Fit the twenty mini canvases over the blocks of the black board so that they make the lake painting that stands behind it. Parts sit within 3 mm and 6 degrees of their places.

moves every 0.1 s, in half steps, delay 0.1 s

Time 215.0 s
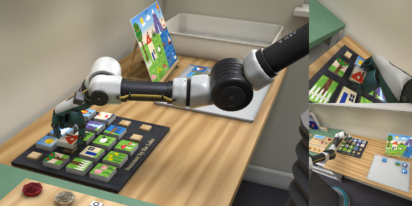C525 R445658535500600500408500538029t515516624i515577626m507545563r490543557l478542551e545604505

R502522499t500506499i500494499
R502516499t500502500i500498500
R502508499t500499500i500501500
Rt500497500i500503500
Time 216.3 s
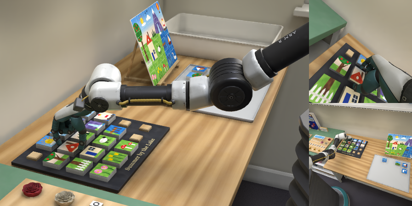C525 R445661535500600500408500538034t515513624i515580626m507544569r490541560l478541554e544603505

R518458511500488502500m500500504
R536468519500472500500i500501500r500500502l500500502
R552482531500456500500r500500502l500500502
R570492542500442500500
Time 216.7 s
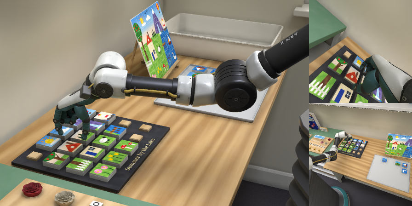C525 R448654537499600500405499530035t515513624i515582626m507543574r490541563l479540557e549606510

R581496549500434500500
R585496550498428500500r500499501l501500501
R587496550498426500500
R585496550498428500500r500499501l500499501
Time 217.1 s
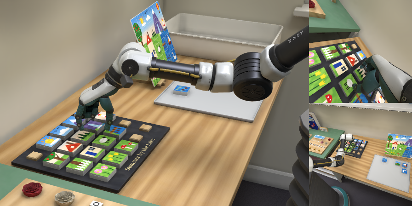C525 R462654547500600500401500486035t515512624i515582626m507543574r490541565l478540559e563606530

R585496550500428500500
R581496549500430500500
R575494545498436500500
R563496538498448500500
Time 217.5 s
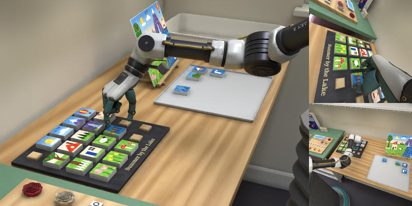C525 R479654557500600501420500440035t515512624i515582626m507543574r490540566l478539560e571597545

R549496528498460500500
R531496516498474500500
R517494506500486500500
R508496500
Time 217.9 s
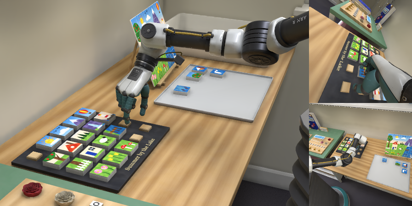C525 R488654563499600499441499419035t515512624i515582626m507543574r490540566l478539560e570592548

R504496499
hold
hold
hold
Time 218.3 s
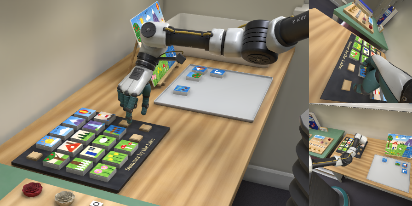C525 R489654564500600500443500418035t515512624i515582626m507543574r490540566l478539560e570591548

hold
R503496497
hold
R503496497
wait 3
B499498500
B497496501
B495494501
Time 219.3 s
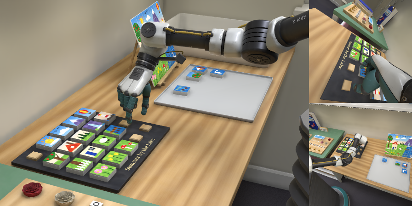C525 R489653564500600500443500418035t515512624i515582626m507543574r490540566l478539560e570591549

B493492502
B491490502
B489488502
B488486502
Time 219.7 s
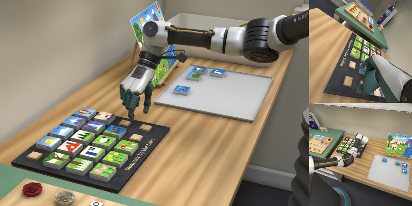C525 R491654568500600500443500418035t515512624i515582626m507543574r490540566l478539560e571591552

B487484503
B486482504
R501496496 B484480504
B483478504
